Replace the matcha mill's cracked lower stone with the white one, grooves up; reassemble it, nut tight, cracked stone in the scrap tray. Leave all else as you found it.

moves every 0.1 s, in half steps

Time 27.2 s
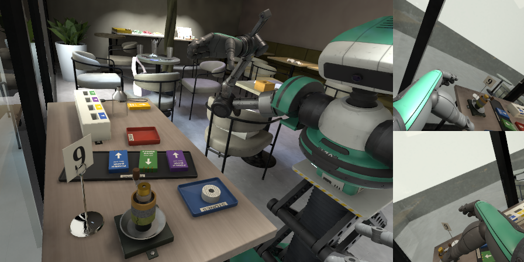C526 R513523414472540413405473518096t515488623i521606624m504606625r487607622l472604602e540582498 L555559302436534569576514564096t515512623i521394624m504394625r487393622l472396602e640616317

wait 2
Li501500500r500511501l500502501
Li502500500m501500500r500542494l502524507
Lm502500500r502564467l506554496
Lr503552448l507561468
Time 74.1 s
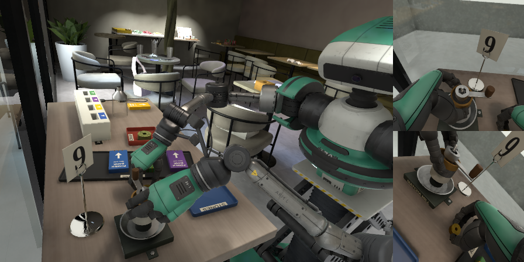C526 R479613383500600500428500430019t516527625i524562625m506560626r490540563l479539556e528567480 L483594351451577540566503575045t516484624i524423626m506423625r490457556l478458551e597591323

Rt500515496 L500508500
R500500500m500491496r500500497l500500498 L501508501t501471493
L500498500
Rr500501497l500500498
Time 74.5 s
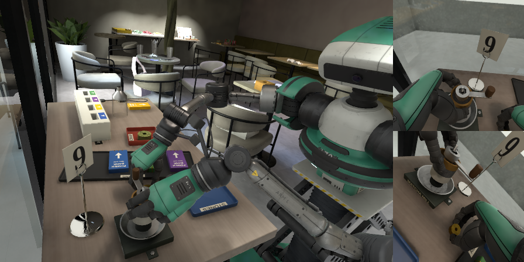C526 R479613383500600500428500430019t516526625i524561625m506560626r490540560l479540554e528567479 L483594351451577540566503575045t515484624i524423626m507423626r490457556l478458551e597591323

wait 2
Rr500501498l500501499
hold
R500490500 L501500501t501485498i499509499m500507499
R501474501r499501499l500501499 Lt500499500i500500501m500501500
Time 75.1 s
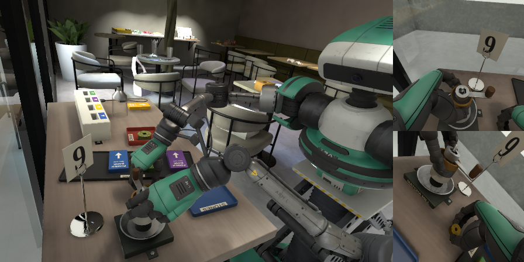C526 R478613383500600500428500430019t516526625i524561625m506560626r490542557l478541552e528567480 L483594351451578540566502575045t515484624i524423626m507423626r490457556l478458551e597591323

R500446500 Lt500501500i500499500m500499500
R501422501500498500500 Lt500501500i500499500m500498500
R501402499500496500500 L504494498t500502500i500498500m500498500
R503392500500496500500 L510484493t500502500i500498500m500498500
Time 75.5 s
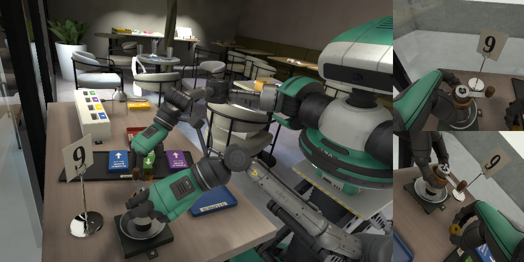C526 R478599383500600500429500430019t516526625i524561625m506560626r490542556l478542551e528562479 L483593351451578540566502575050t515486624i524421626m507421626r490457556l478458551e597591323

R503390491500496500500 L519470485t500508500i500492499m500492499r500501502l500501501
R504392482500496500500t500517496i498492498m500490496r500501500 L533458479500502500500t500511500i500488499m500488499r500502506l501502505
R506408456500496500500t500519495i498491497m500489495 L552454475t500512500i500488499m500488499r500501505l500501504
R509434426500496500500t501521494i498490497 L570456470500504500500m500493500r500501503l500501503
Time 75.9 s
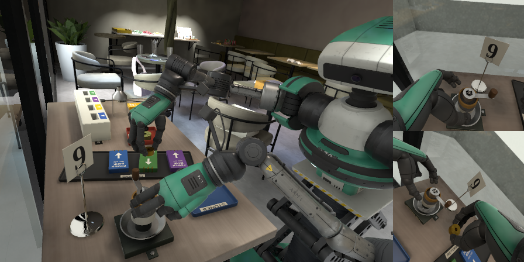C526 R479578379500600500431500428019t515526625i524561626m507560626r490543556l478542551e526554472 L489586347451578540566503575072t515496624i524409625m507409625r490459561l479460555e600590318

R512462404500496500500 L584462472503506500500r500500502l500500502
R511486392500496500500i498491497 L594466474504506498500t500501500r500500502e558506450
R512500395 L597468476503506497500r500500502l500500502
R510512402500498500500 L596470478501508499500r500500502l500500502
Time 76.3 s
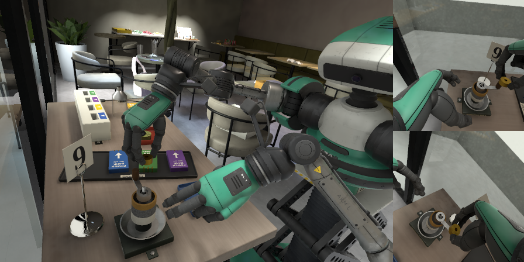C526 R481573359501600500433501426019t515526625i523560626m507560626r490543556l478542551e526550453 L507579341453577543569501573079t515500624i524406625m507407625r490459563l478460557e611592309

R509520426499498501500 L587474481501508499500r500500502
R505530457 L575478483501506499500
R500528486 L558482489501504499500r500501501l501500501
Rt501516496i499494498m499491496r500500499 L541486492501504499500r500501501
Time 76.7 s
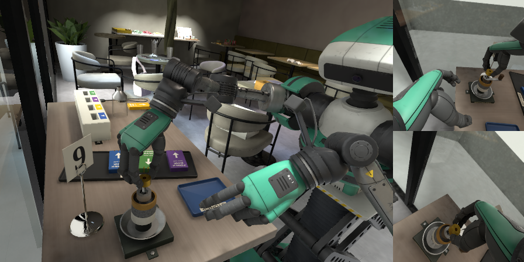C526 R482578348500600500434500425019t515526625i523561626m507560626r490543556l478542551e527551444 L523574338455577546572501570078t515500624i524406625m507407625r490459565l478460559e621593303

L524492495
L511496497l500501501
R501500501
hold
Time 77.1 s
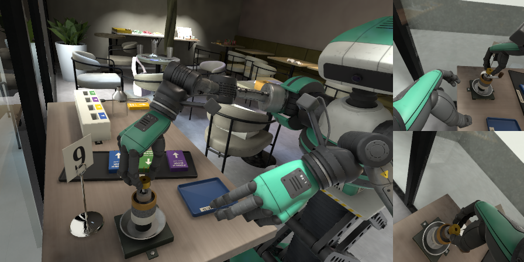C526 R482579348500600500434500425019t515526625i523561626m506560626r490543556l478542551e527552444 L526573337456577546572500569078t515500624i524406625m507407625r490460566l479461560e623592302

hold
hold
hold
R500502500501500501500
R501506499
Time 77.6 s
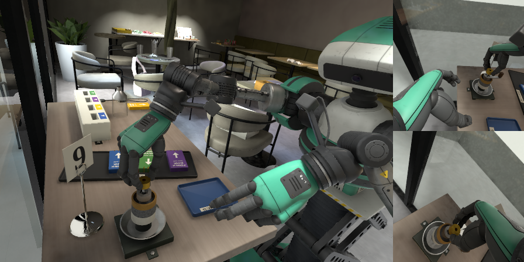C526 R482579348500600500434500425019t515526625i523561626m506560626r490543556l478542551e527552445 L526573337456577546572500569078t515500624i524406625m507407625r490460566l479461560e623592302

R501510499
R501510501
R500510503
R500510500
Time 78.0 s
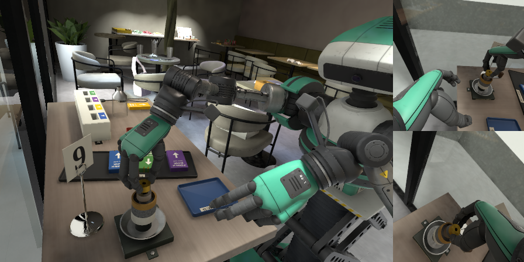C526 R482582348500600500434500425019t515526625i523561626m506560626r490543556l478542551e527553445 L526573337456577546572500569078t515500624i524406625m507407625r490460566l479461560e623592302

R500510500
R500510500
R500506500t500517496i499493498
R500498500m499490496
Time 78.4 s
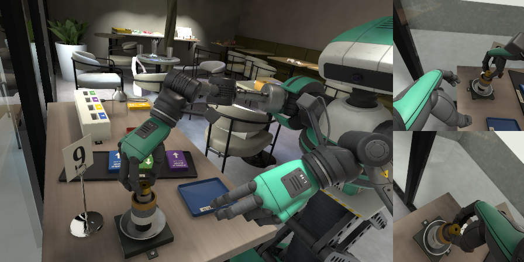C526 R482583348499600500434500425019t515526625i523561626m506560626r490543556l478542551e527553445 L526573337456577546572500569078t515500624i524406625m507407625r490460566l479461560e623592302

Rt500519495i499492497m499490495
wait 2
Ri499493498
hold
Rt500516496i499494498m500491496
R500500500500512500500
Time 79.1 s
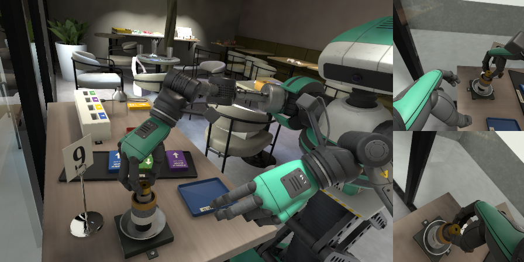C526 R482583348500600500434500425019t515526625i524560625m506559625r490543556l478542551e527553445 L526573337456577546572500569078t515500624i524406625m507407625r490460566l479461560e623592302

R500500500500528500500
R501500501500540500500
R500500503500542500500
R499500501500542500500
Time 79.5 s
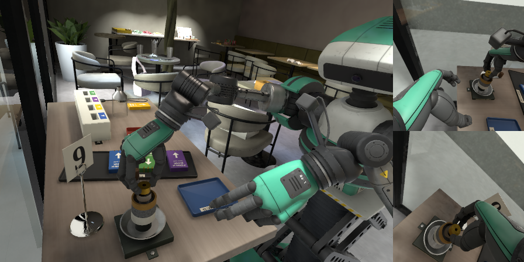C526 R482583348500600500416500446019t515526625i524560625m506560626r490543556l478542551e527551443 L526573337456577546572500569078t515500624i524406625m507407625r490460566l479461560e623592302

R499500501501542501500t501517496
R501500501501542501500
R500500503500540500500t501518495i498493498m500490496
R500500500500526500500t501516496i499494498m500491496
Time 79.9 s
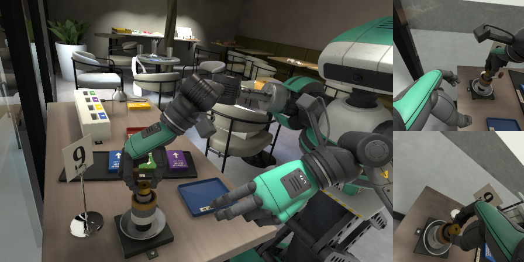C526 R482583349500600501404500472019t515526625i524561625m507560626r490543556l478542551e529549438 L526573337456577546572500569078t515500624i524406625m507407625r490460566l479461560e623592302

R500500500500512500500i499493498m500490496
Rt501517496
Rm499490496
Rt501514496i498494498m499492496
Rt500506499i499498500m500496499
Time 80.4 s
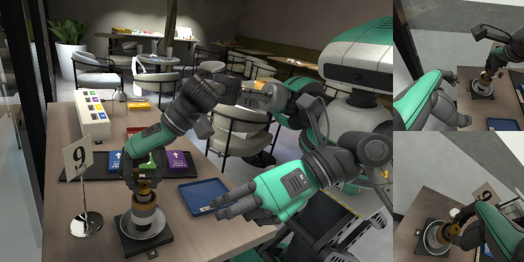C526 R482583349500600501403500474019t515526625i524560625m507560626r490543556l478542551e529549437 L526573337456577546572500569078t515500624i524406625m507407625r490460566l479461560e623592302

Rt500499500i500501500m501500500
Rt500499500m500501500
R500502500t500499500i500502500m500502500
R497502500t500498500i500502500m500503500
R494502500t500496500i500505500m500505500r500500501
